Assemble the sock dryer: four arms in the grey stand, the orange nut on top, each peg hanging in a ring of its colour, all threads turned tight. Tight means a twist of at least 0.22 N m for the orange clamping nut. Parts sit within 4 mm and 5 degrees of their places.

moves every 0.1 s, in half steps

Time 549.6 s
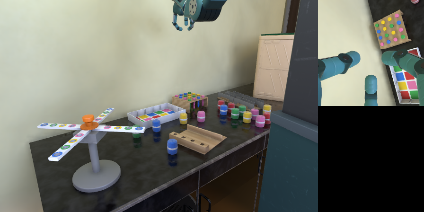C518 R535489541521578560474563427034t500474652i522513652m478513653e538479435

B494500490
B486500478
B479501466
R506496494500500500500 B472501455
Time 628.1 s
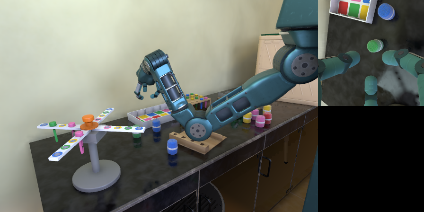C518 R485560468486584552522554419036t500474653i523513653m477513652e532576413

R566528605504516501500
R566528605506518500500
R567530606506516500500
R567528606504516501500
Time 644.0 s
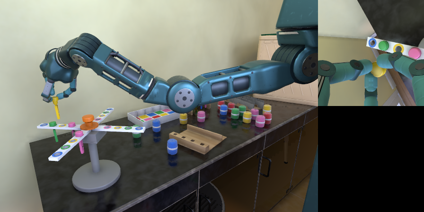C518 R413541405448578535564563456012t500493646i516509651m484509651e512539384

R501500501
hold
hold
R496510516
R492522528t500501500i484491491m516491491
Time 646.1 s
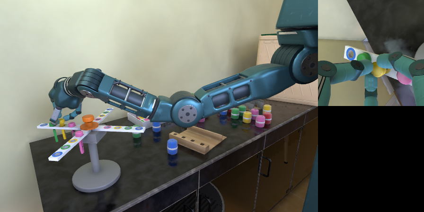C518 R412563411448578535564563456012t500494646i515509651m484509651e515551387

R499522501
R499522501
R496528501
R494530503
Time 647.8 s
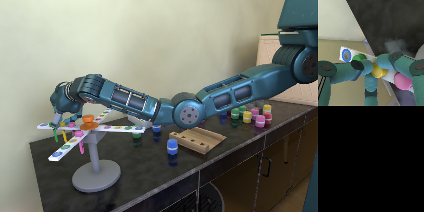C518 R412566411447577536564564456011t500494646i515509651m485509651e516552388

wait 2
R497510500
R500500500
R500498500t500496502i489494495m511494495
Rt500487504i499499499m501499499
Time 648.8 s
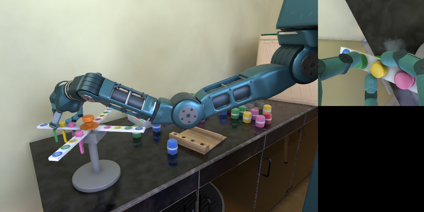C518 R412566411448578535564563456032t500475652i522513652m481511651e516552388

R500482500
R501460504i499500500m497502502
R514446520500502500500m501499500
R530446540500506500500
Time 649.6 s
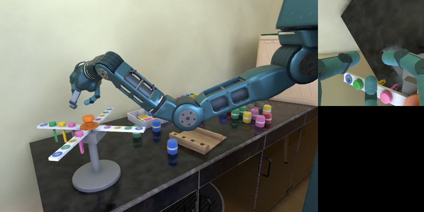C518 R426553429451578540560563450036t500474652i523513652m477513652e518558396

R577504605499518499500
R575506603500518497500
R577508602501518499500
R575510601500518500500
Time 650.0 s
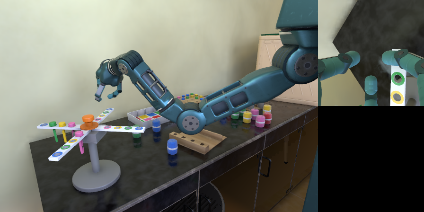C518 R443554450457578545554563443036t500474652i523513652m477513652e523567406

R577510602500518500500
R577510602501518499500
R575510601501518499500
R574510602500520500500
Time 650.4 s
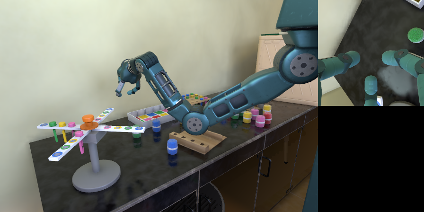C518 R460556471463578551546563437036t500474652i523513652m477513652e530572417

R574512602500520500500
R577510602500520500500
R577510602500520500500
R575510601500520500500
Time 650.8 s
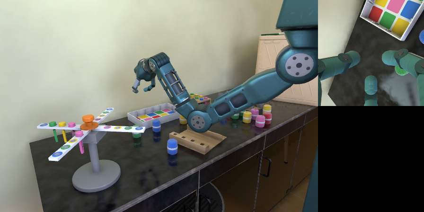C518 R476559493471578555536563431036t500474652i523513652m477513652e537575427

R575510601501518499500
R575510601501518499500
R574508602500518500500
R574508602501520501500
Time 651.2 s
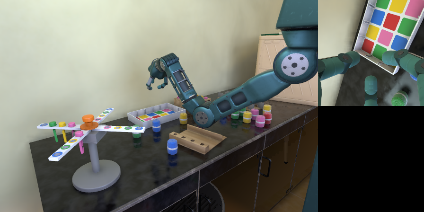C518 R493561514479578559527562427036t500474652i523513652m477513652e544575438

R575508601501518501500
R575510601500518500500
R575510601501518499500
R577510602501518499500
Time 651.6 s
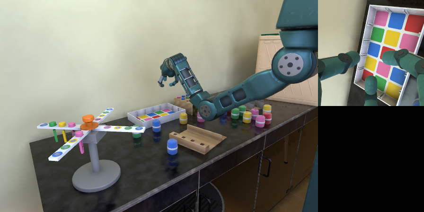C518 R509563535487578561517563424036t500474652i523513652m477513652e552572448

R577510602501516501500
R575510601501516501500
R572510598500516500500
R570508595500516500500
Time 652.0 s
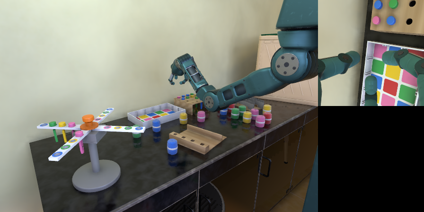C518 R526565556494578562508562422036t500474652i523513652m477513652e559566458

R557506577503512500500
R542504554503508500500
R522502529
hold
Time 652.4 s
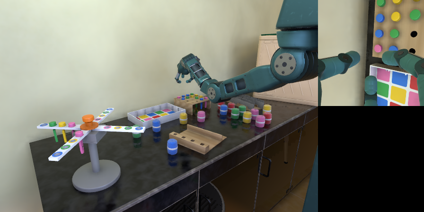C518 R536566568498578563503563422036t500474652i523513652m477513652e563560464

hold
hold
hold
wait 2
R499502499
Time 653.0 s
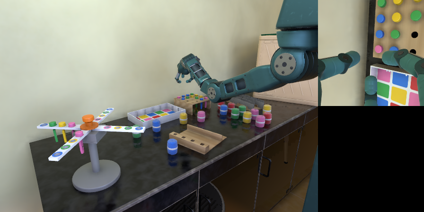C518 R536566568498577563503563423036t500474652i523513652m477513652e563560464

hold
hold
hold
R500502500e499502501
R500514500e499514501
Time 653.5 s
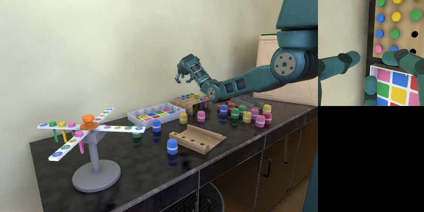C518 R536566568498577563503563423036t500474652i523513652m477513652e563560464

R500532500e500530500
R500548500e501542499
R500548500e500542500
R500542500e500540500
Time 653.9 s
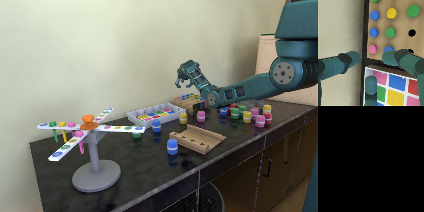C518 R536575568498578563503563422036t500474652i523513652m477513652e563568463

R500538500e499538501
R500538500e499538501
R500538500e499538501
R500536500e499538501
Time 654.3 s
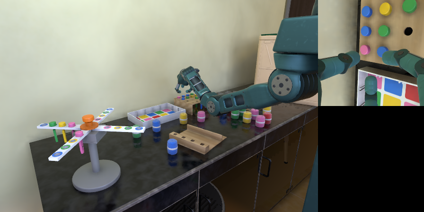C518 R536583568498578563503563423036t500474652i523513652m477513652e563576463

R500524500e499532504
hold
hold
hold
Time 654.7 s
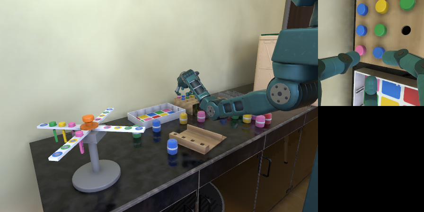C518 R536586568498578563503563423036t500474652i523513652m477513652e563580464

hold
hold
R502514513
R500526525
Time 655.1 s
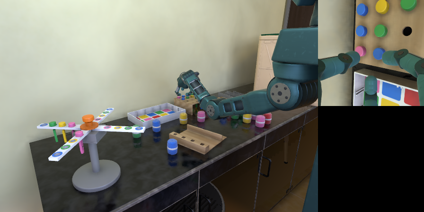C518 R536588570498578563503563422036t500474652i523513652m477513652e563580464

R501530534499502499500
R501528534
R502526521
R500526508
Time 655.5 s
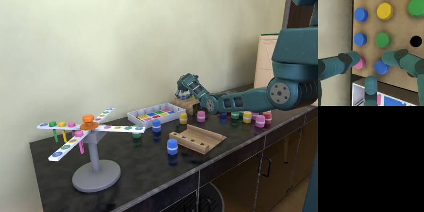C518 R536594575499578562502562422036t500474652i523513652m477513652e563575467

R499522501
R499518499
R499512499
hold
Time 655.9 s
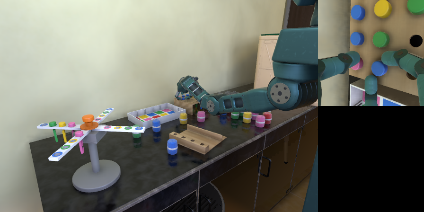C518 R536596575498577563502563423034t500474652i522513652m478513652e563576466

hold
Rt500502500i498499500m501499500
Rt500508500i494496500m506496500
Rt500512500i491495500m509495500
Rt500501500i499500500m501500500
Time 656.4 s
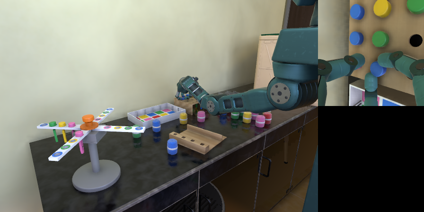C518 R536596575498578563502563422021t500483652i517510652m483510652e563576466

Rt500502498i495497498m504497498
Rt500506496i489494494m510494494
Rt500511495i485492492m514492492
Rt500508496
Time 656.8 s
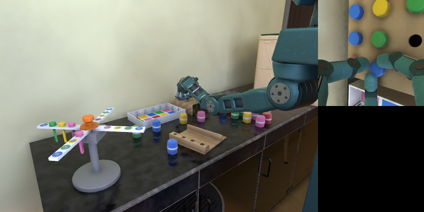C518 R536597575499578563502563422015t500490648i516509651m484509651e563576466

Rt500503498
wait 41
R500502500
R500498500
R500494500
R500490500
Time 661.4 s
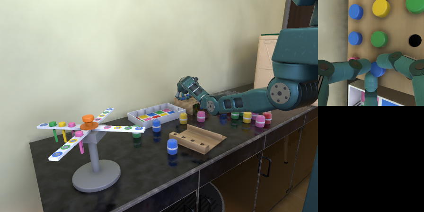C518 R536597575499578562502562422014t500491647i515509651m484509651e563576466

R500488500
R500488500
R500490500
R500490500
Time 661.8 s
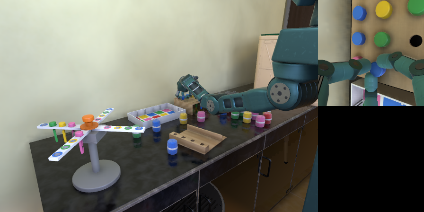C518 R536595575499578563502563422014t500491647i515509651m484509651e563575466

R500486500
R500474500
R500462500
R500454500
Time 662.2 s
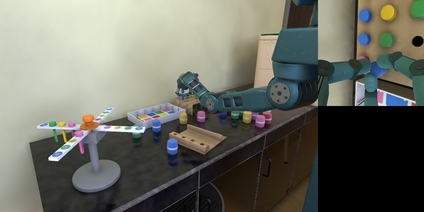C518 R536590575499578563502563422014t500491647i515509651m484509651e563573467

R500454500
R500468500
hold
hold
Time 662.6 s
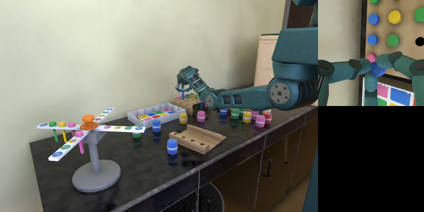C518 R536583575499578563502563422014t500491647i515509651m484509651e563570468

hold
hold
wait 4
R500480500
R497458497
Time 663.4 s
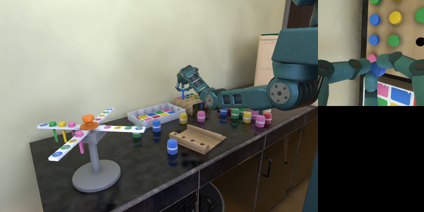C518 R536581575499578563502563422014t500491647i515509651m484509651e563570468

R487440482500498500500
R472440459500496500500
R455444431500492500500
R439454411500490500500
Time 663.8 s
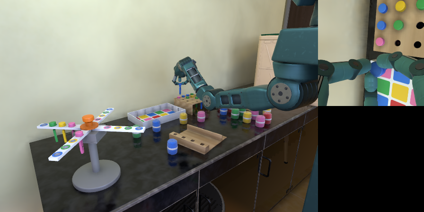C518 R529569565496578563505563422014t500491647i515509651m484509651e559569467

R430464399500490500500
R427468394500490500500
R427470394497490500500
R429472395497488500500
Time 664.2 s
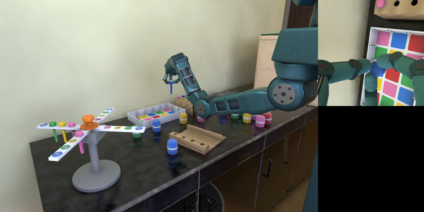C518 R513562544491578562511563423014t500491647i515509651m484509651e549575458

R429472395499488499500
R429472392500488500500
R429472392500488500500
R432472392499488499500
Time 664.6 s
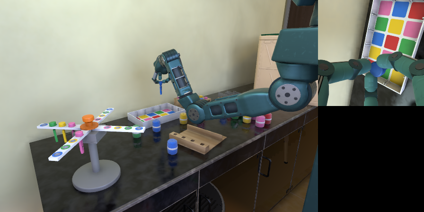C518 R497556521485578561518563425014t500491647i515509651m484509651e539576448

R434472392499488499500
R434472392499486501500
R436474391499486501500
R437472389500486500500
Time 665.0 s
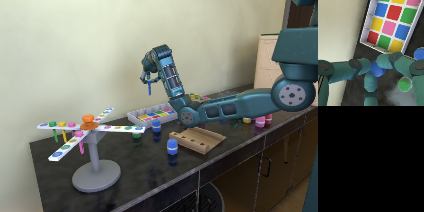C518 R483550499479578559525563427014t500491647i515509651m484509651e528574437

R439472388500484500500
R441474388499484499500
R443476386499484499500
R444474385500484500500
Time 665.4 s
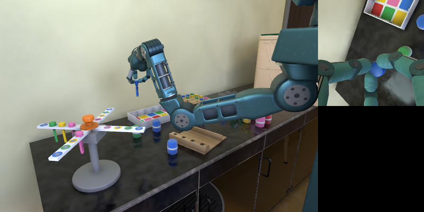C518 R470545475473578557534563430014t500491647i515509651m484509651e520571422

R447474385500484500500
R450474385500484500500
R453474382500484500500
R454474381499484501500
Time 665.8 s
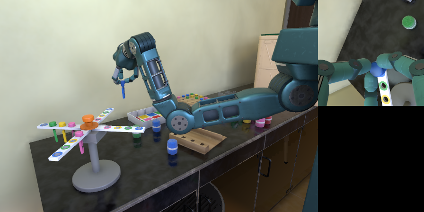C518 R458539450467578553542563435014t500491647i515509651m484509651e514566406

R457474381499484501500
R458474382500484500500
R460476380500484500500
R461478379500484500500
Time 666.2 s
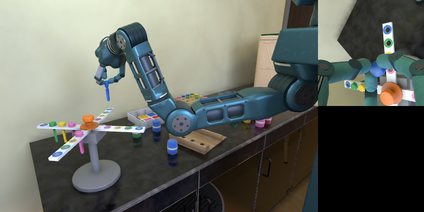C518 R449534425461578549549563440014t500491647i515509651m484509651e512559390

R462482378500484500500
R464488376499484501500
R467496376499484501500
R467506376500482500500
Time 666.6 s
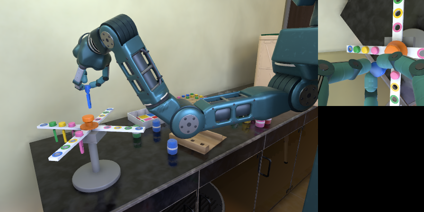C518 R441532399455578544555563445014t500491647i515509651m484509651e513553375

R467514376500484500500
R470522379500484500500
R472526385499486501500
R474526394499486501500
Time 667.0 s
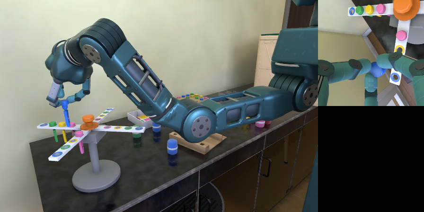C518 R433537374451578539561563452014t500491647i515509651m484509651e516549362

R480522417500488500500
R483516439500492500500
R488512458499494501500
R491508469
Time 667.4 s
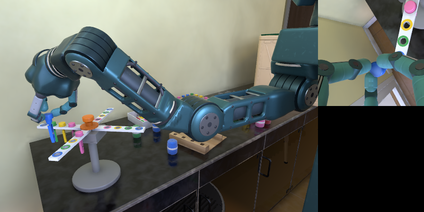C518 R430540362448578536563563455014t500491647i515509651m484509651e519546357

R495504479500496500500
R495502485
R498502493
hold
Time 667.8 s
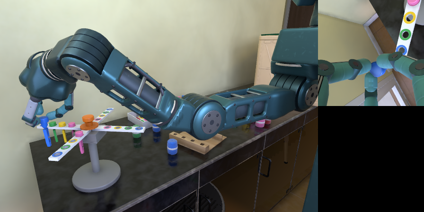C518 R429541359448578536564563456014t500491647i515509651m484509651e519544355

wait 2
R500500500
hold
R502508510t500501500i485491492m515491492
R502520524499500499500t500502499i485491491
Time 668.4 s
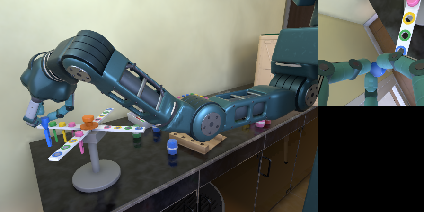C518 R429542360448578536564563456013t500492647i515509651m484509651e519545356

R502528530
R500530523
R500528511
R500522503
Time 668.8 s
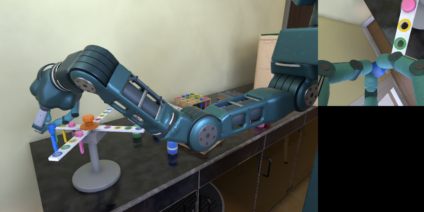C518 R429548364449578535564562456012t500493646i515509651m484509651e518553358

R500520500
R500520500
R500516500
R500508500
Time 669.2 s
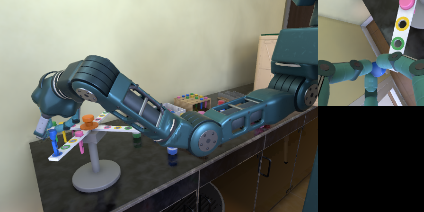C518 R429552364449578535564562456012t500493646i515509651m484509651e519556358

hold
R501500501
hold
hold
R500520500
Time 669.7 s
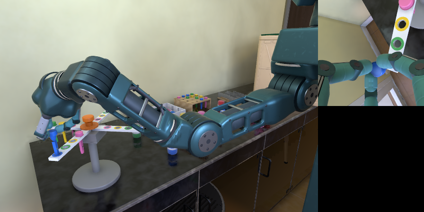C518 R429552364449578535564562456012t500493646i515509651m484509651e519557358

R500540500
R500550500
R500544500
R500536500
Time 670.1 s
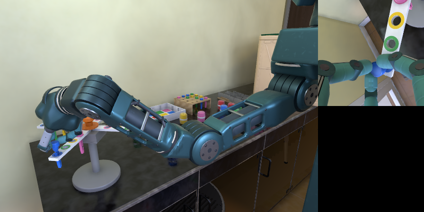C518 R429561364449578535564562456012t500493646i515509651m484509651e520563359

R500526500
R499520501
R499520501
R496526501
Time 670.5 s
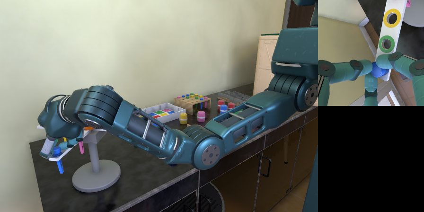C518 R429565364448578535564563456012t500493646i515509651m484509651e521566359

R496528501
R496522501
hold
hold
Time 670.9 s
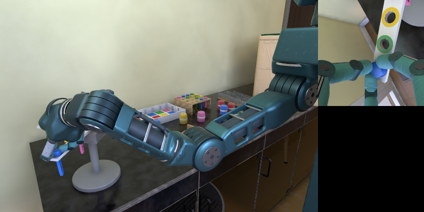C518 R429566364447577535564563456012t500493646i515509650m484509650e521567360

hold
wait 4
R499510501
R500502500
R499500501t500495502i490494495m510494495
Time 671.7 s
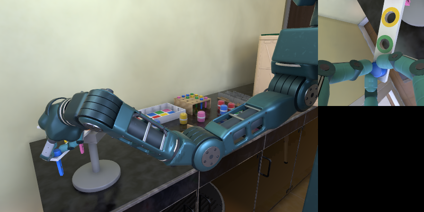C518 R429566364448578535564563456012t500493646i515509650m484509650e521567360

Rt500487505i499500500m501500500
Rt500483506i506504502m494503502
R500502500t500487504i507504502m494504502
Ri507504502m493504502
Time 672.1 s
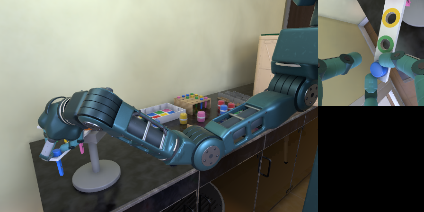C518 R429566364448578535564563456029t500476652i519511651m481511651e521567360

Ri507504502
Ri507504502m494503502
R500504500
R499486501m495503501
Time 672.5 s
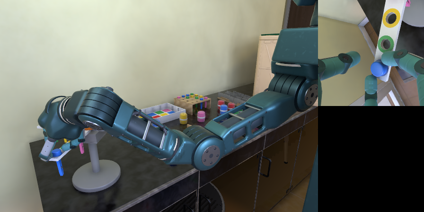C518 R429565364448578535564563456035t500475652i522513652m478513652e521566359

R500464506i505503501m495503501
R509442528500504500500i501501500m499501500
R522434555499506499500i498499499m502499499
R533440587499510499500i497498499m503498499
